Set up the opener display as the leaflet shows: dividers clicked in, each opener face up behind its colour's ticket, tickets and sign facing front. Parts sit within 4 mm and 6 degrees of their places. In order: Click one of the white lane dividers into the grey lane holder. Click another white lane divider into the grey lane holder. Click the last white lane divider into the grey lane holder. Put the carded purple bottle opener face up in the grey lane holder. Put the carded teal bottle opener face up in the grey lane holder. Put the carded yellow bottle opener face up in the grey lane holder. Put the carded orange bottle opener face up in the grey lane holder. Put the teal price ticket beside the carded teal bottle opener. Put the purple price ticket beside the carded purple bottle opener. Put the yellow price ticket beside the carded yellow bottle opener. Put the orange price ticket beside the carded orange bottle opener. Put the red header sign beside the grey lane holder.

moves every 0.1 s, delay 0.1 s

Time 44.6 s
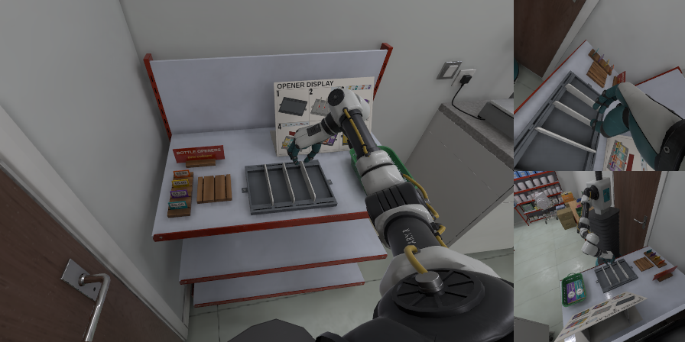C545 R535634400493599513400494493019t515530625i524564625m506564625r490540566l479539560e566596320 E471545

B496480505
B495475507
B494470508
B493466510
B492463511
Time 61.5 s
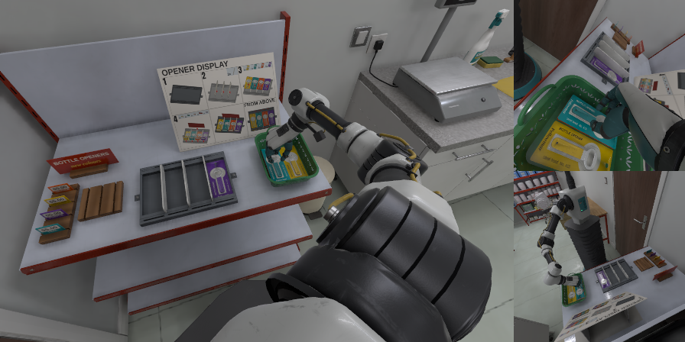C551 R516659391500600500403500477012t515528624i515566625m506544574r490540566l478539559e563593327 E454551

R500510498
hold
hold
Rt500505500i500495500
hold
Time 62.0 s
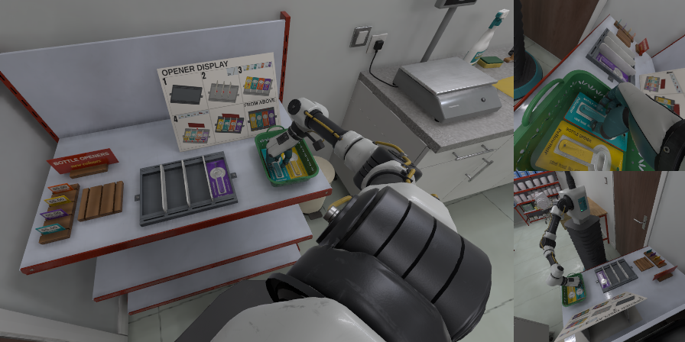C551 R516664390500600500403500477011t515529624i515565626m506544574r490540566l478539559e562596325 E454551

Rt500503500i500497500
Rt501505498i501495498
Rt501507498i501493498m500500498r500501498l501500498
Rt501509498i501491498m500500497r500500497
Ri501492498m500500497l501500497
Rm500500497r500500497
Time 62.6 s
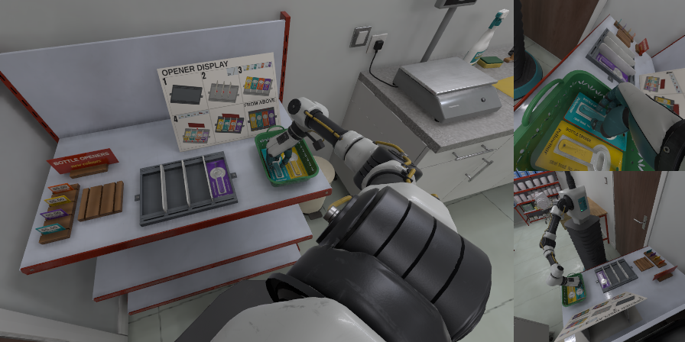C551 R516664390500600500403500477006t515532624i516562625m506544572r491540564l479539557e562595326 E454551

Rm500500497l500501498
Rt500505499i500495499m500500497
R500497498i501494498m500500497r499501498l500501498
R500490498t501507498i501493498m500500497
R499478499t501508497i501492497r500501498l500501498
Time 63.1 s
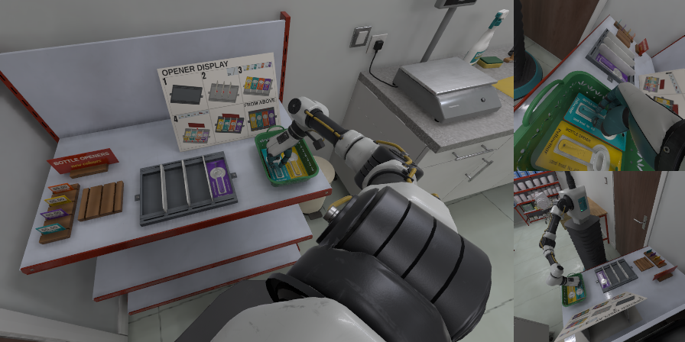C551 R516663390500600500403500477001t515536624i516558624m506544567r490541560l479541554e563594326 E454551

R499466499t501509497i501491497m500501498r500501498l500501498
R493461497t501510497m500501498r500501498
R481462494500499500500m500501498r500501498l500500498
R463472490500498501500m500500498r500501498
R447485486499497501500
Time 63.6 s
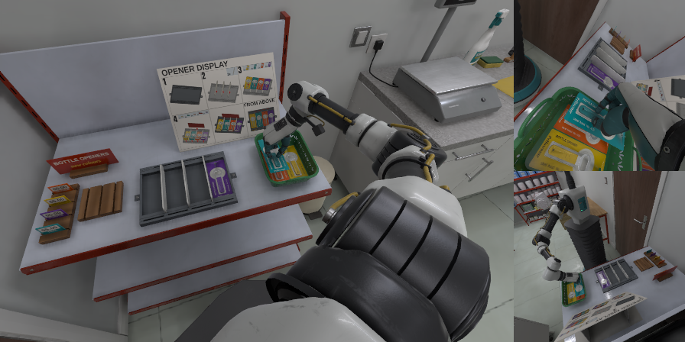C551 R509647389500600500403500476001t515536624i516558625m506545564r490542557l478541551e568587328 E454551

R436495483499497501500
R432499482500497501500
R432501481500497501500
R434502480
R434502479500499500500
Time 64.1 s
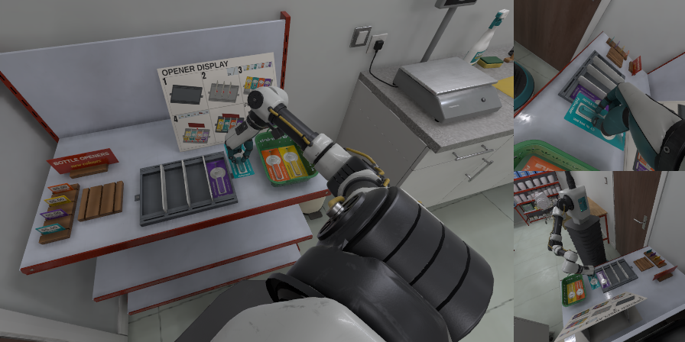C551 R480647381498600499404498471001t515536624i516558625m506545563r490542556l478541551e550603326 E454551

R434502479
R433502478
R434503477501500499500
R438502477
R442502478501501499500
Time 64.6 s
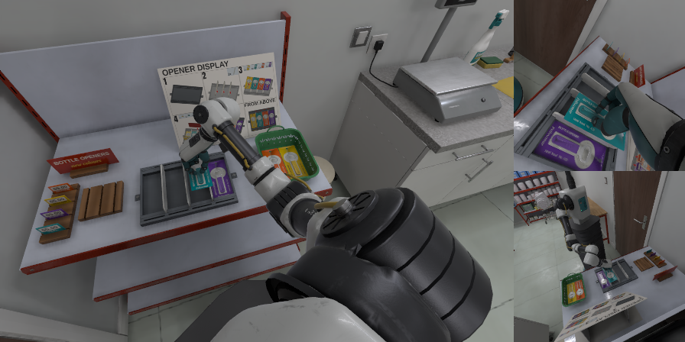C551 R445649370499600499404499471001t515536624i516558625m506545563r490542556l478541551e511616316 E454551

R454503482
R468504487501501500500
R483503493501501500500
R494500496
R499498498
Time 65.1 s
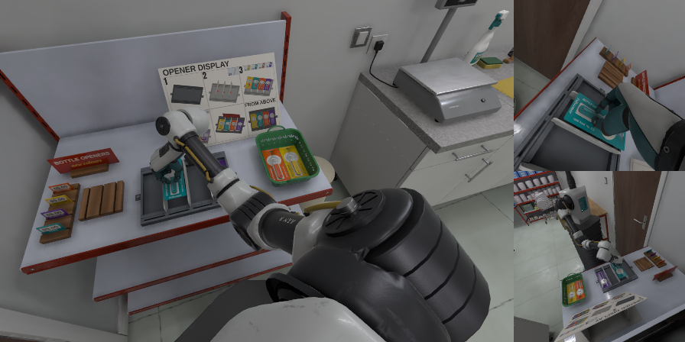C551 R431651365500600500404500472001t515536624i516558625m506545563r490542556l478541551e498615311 E454551

hold
hold
R499505498501500500500
R500512497502500500500
R500517497502500500500
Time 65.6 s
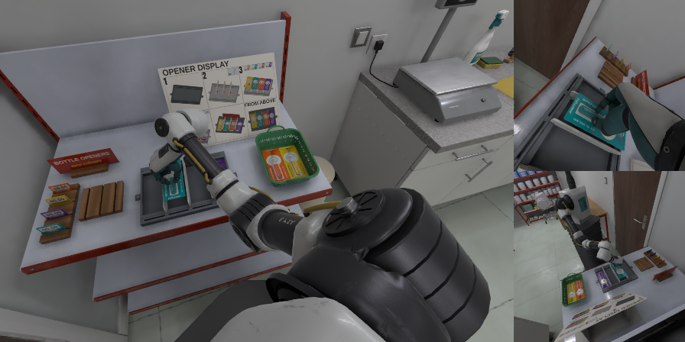C551 R431653365500600501404500472001t515536624i516558625m506545563r490542556l478541551e498615311 E454551

R500518498
R501517499
R501515499
R500513499
R500511498
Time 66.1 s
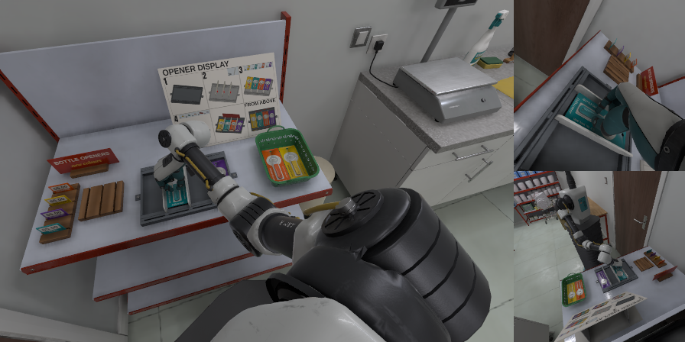C551 R431662365500600502404500472001t515536624i516558625m506545563r490542556l478541551e498617309 E454551

R500508498
R500506499
R500503499
hold
hold
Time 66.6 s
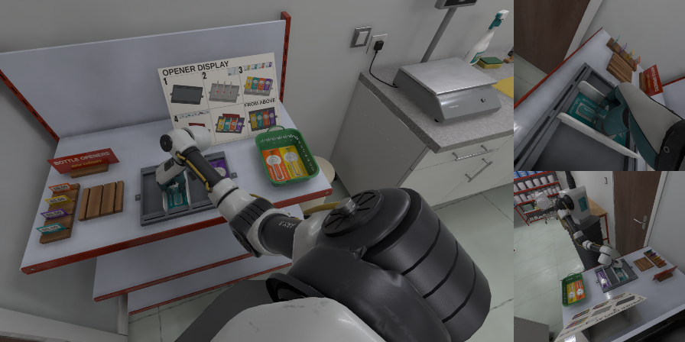C551 R431665365500600502404500472001t515536624i516558625m506545563r490542556l478541551e498617309 E454551

Rt501509497i502492497
R500499499t500504499i500496499m500499504r500499504l500499501
R500498499t500498500i500502500m500497506l501498505
R500496498t499496501i499504501m500499506r500498508l501498508
hold
Rm500500502r500499505
Rt500499500m500500502
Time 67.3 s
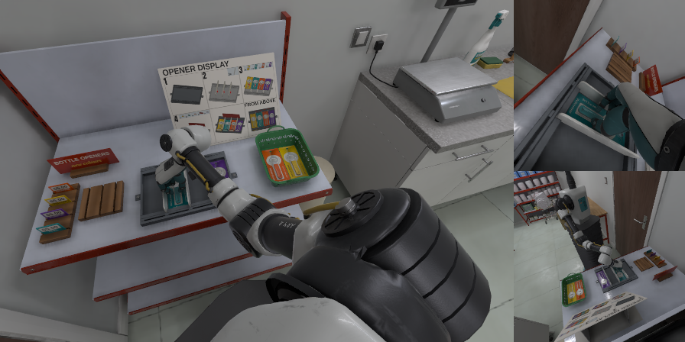C551 R431665365500600502404501472005t515532625i516562625m506543570r490540565l479539559e498617308 E454551

Rm500500502
Rm500500502
R500494499m500500502
R500488499m500500502
R502478500t500496500i499504500
R505469501m500501502
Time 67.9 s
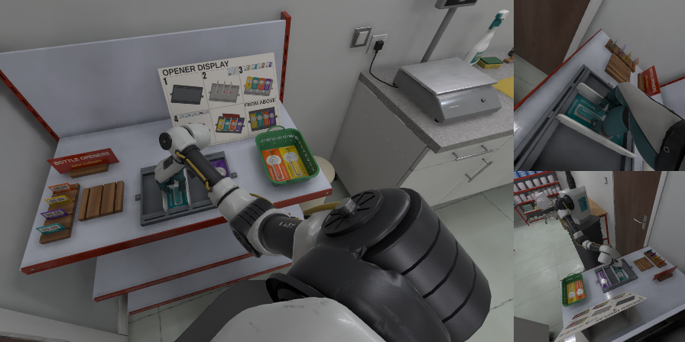C551 R431661365500600502404500472007t515531624i515563626m506543573r490540566l479539559e498617309 E454551

R517469507500499499500i500503500m500501501
R536477517498498498500
R552486524497497498500
R559491526497497498500
R561493525498497499500
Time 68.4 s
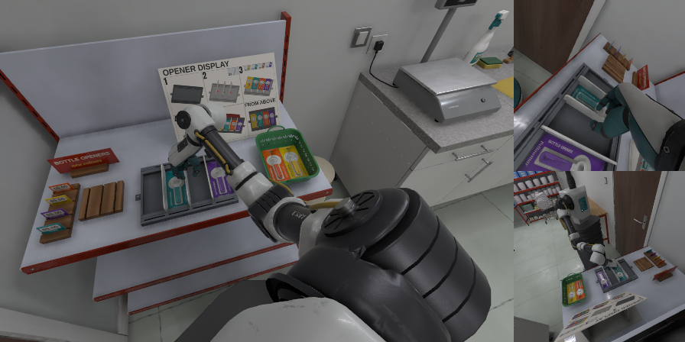C551 R449651373502600500405502469012t515528624i515566626m506544574r490540566l479539559e512614318 E454551

R562494524499498499500
R562494523499499499500
R562495522
R562495521499500499500
R563495520
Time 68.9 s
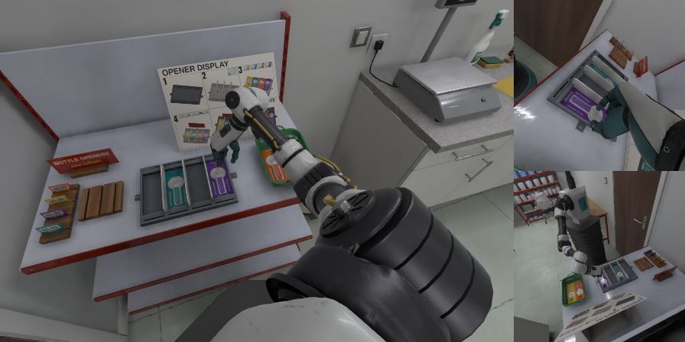C551 R479649385504600498406503467012t515528624i515566626m506544574r490540566l479539559e537606327 E454551

R564495519500501500500
R564496518500502501500
R564496517500503501500
R564496516501504501500
R562497514501505501500
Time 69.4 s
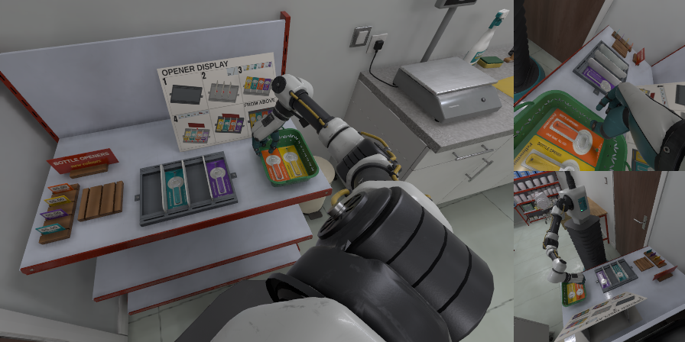C551 R508648394502600498405502470012t515528624i515566626m506544574r490540566l479539559e554595330 E454551

R558499511501505502500
R546501508501504502500
R531503504502503501500
R516503501501502500500
R506501499
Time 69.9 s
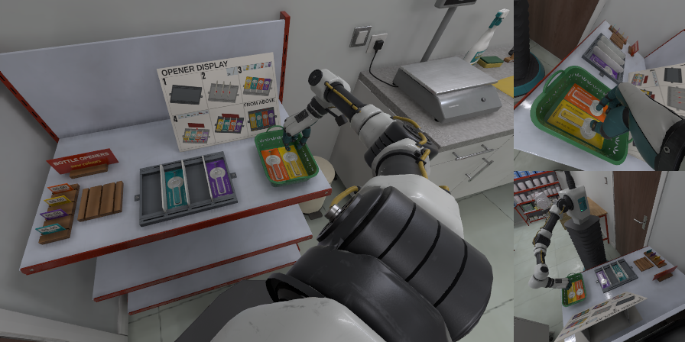C551 R531650399500600500403500477012t515528624i515566626m506544574r490540566l479539559e566584331 E454551

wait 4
R499498498
hold
hold
hold
R500509495
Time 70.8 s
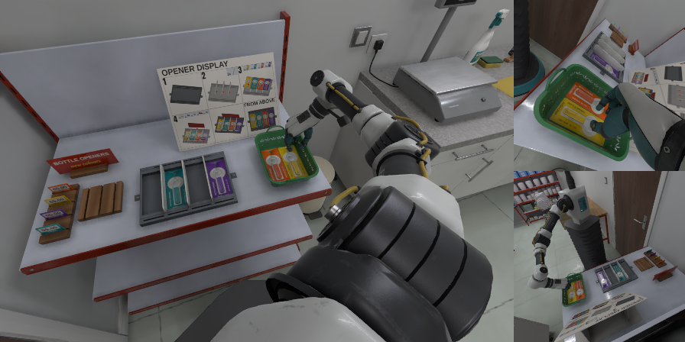C551 R531650399500600500403500477012t515528624i515566626m506544574r490540566l479539559e566584331 E454551

R501520491
R502530487
R502532486
R501528489
R500521493
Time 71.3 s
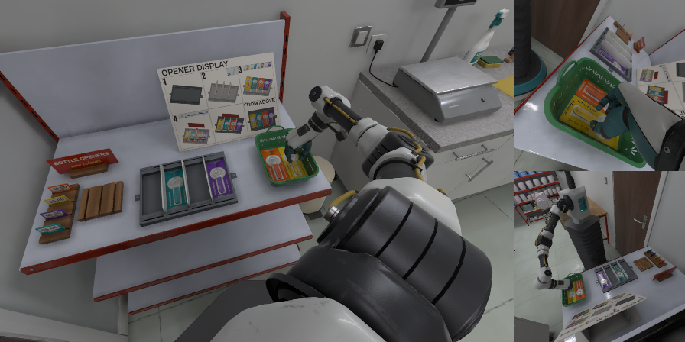C551 R532663394500600500403500477012t515528624i515566626m506544574r490540566l479539559e564590328 E454551

R499511497
R499503498
hold
Rt500506500i500495500
hold
Rt500501500i500496500
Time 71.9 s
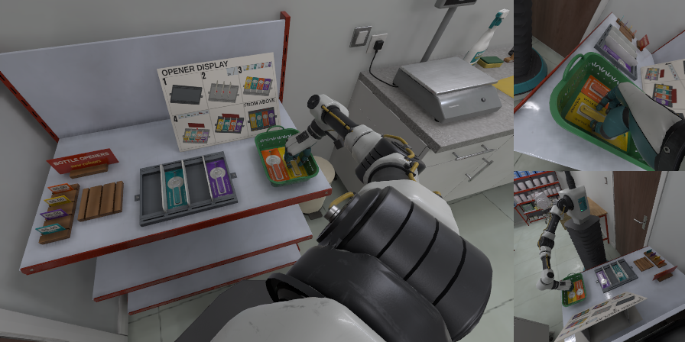C551 R532667394500600500403500477010t515529625i515565626m506544574r490540566l479539559e562592328 E454551

Rt501505498i501494498m500500499r500500499
Rt502511496i502489496m500500497r500500497l500500498
Rt502516495i502486495
Rt501510498i501492498m500500497r500500497l501500497
Rt500506499i500495499m500500497r500500497
Rt500503499i500497499m500500497l500500498
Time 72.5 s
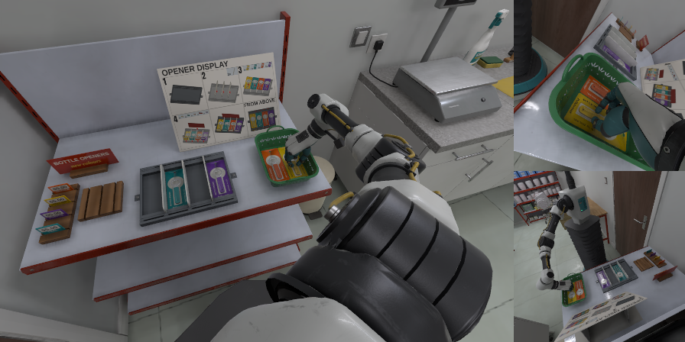C551 R532666394500600500403500477001t515535623i516558624m507544571r490540563l479539557e563592328 E454551

Rt501504499i501496499m500500497r500501498l500501498
Rt501506498i501495498m500500497r500501498
Rt501507498i501494498m500500497r500501498l500501498
R500497498t501508497i501493497m500500497r499501498l500501498
R500490498
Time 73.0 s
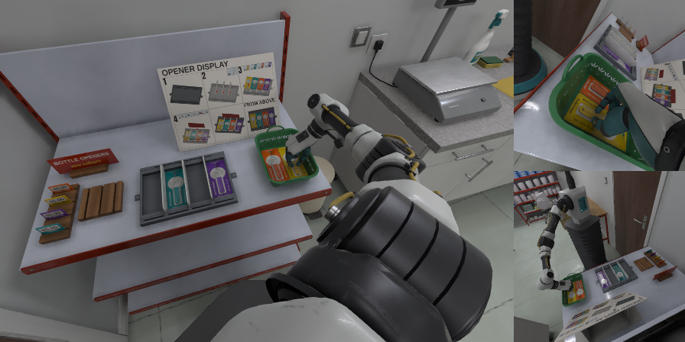C551 R532666394500600500403500477001t516535623i516558624m507544566r490541559l479541553e563592328 E454551

R500478498t501509497i501492497m500501498r500501498l500501498
R500465499
R496460497
R488461497500499500500m500500499r499501498
R472470495500498501500
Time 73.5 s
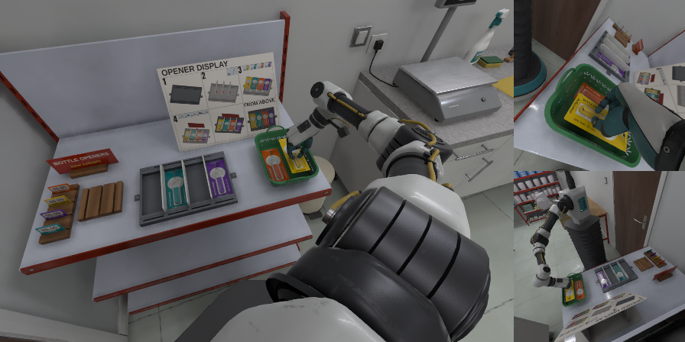C551 R530652394500600500403500477002t516535623i516558624m507545564r490542557l478541551e571581328 E454551

R453480493499496501500
R439489490499496501500
R432493489499496501500
R432495487500497501500
R432496485500497501500
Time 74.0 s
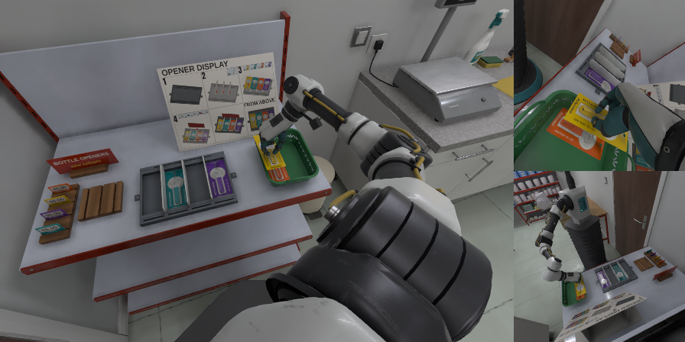C551 R503646389498600499404498471002t516535623i516558624m507545563r490543556l478542551e560593329 E454551

R434497484
R434498483500498501500
R434498481
R434499480
R434499479501499500500
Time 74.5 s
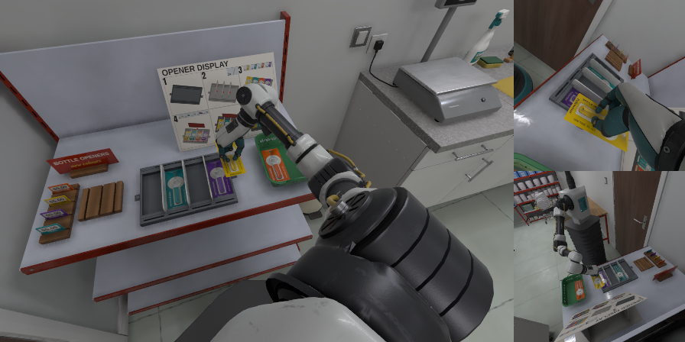C551 R470646381498600498405497468002t516535623i516558624m507545563r490543556l478542551e534608326 E454551

R435500478
R435501477501500499500
R437501476
R436501475501502500500
R437502474501502500500
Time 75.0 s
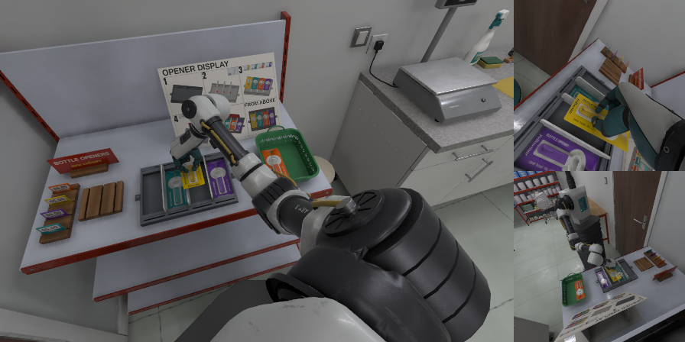C551 R442647372499600499405498468002t516535623i516558624m507545563r490543556l478542551e510613319 E454551

R440504473501502499500
R446504474501502499500
R456505478501502500500
R471505484501502500500
R484503491
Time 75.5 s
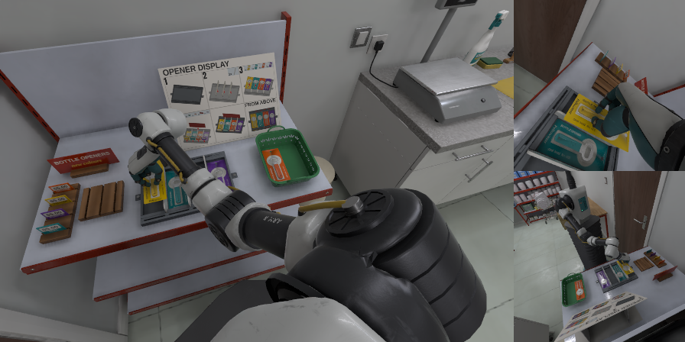C551 R415650361500600500404500472001t516535623i516558624m507545563r490543556l478542551e485610308 E454551

R494501495
hold
hold
hold
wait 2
R501499499
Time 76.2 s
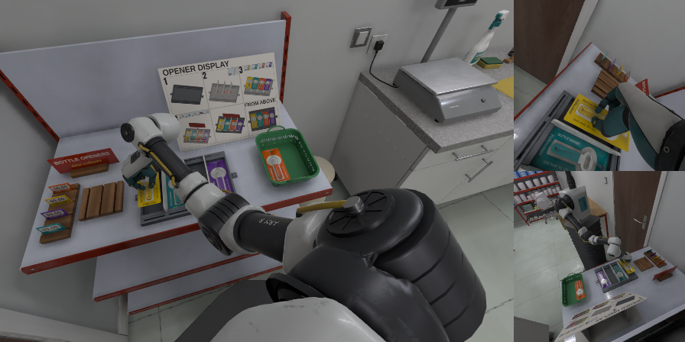C551 R413651360500600500404500472001t516535623i516558624m507545563r490543556l478542551e484610307 E454551

hold
hold
R500498499
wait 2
R500504499497500499500
R500510500494500498500
R500515500494500499500
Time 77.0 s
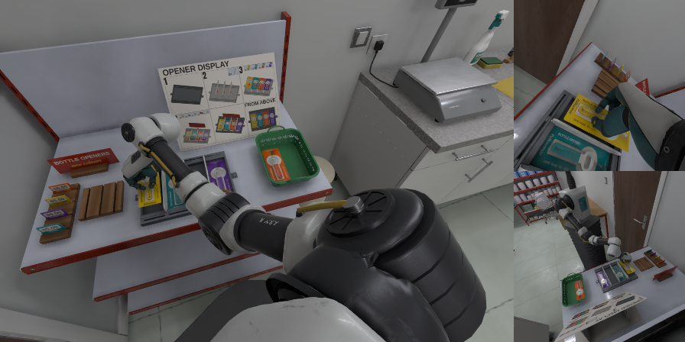C551 R413653360501600497404500472001t516535623i516558624m507545563r490543556l478542551e483608309 E454551

R500516500
R500517499499500500500
R500515499
R500513498
R500511498
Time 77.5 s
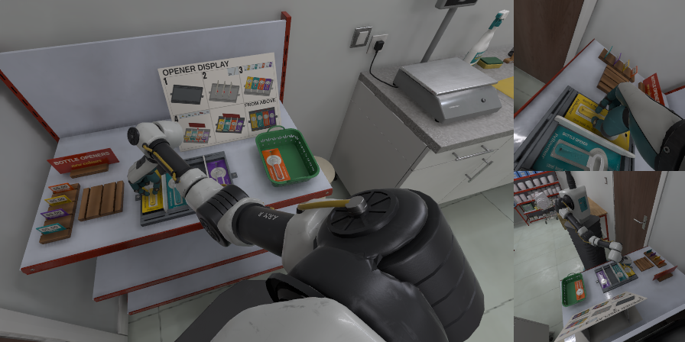C551 R413661360501600493404499472001t516535623i516558624m507545563r490543556l478542551e483607310 E454551

R500509499
R500507499
hold
hold
hold
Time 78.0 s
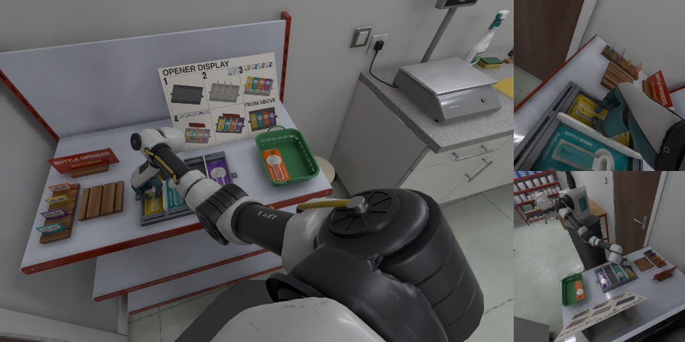C551 R413666360501600493404499472001t516535623i516558624m507545563r490543556l478542551e482606311 E454551

hold
Rt500505499i501495499m500500502r500499502l500500501
R500497499t500499500i500501500m500497505r500498506l501498503
R500496499t499495501i499504501m499499509l501498507
R500496499t499494501i499505501
Rm500501505r500500502
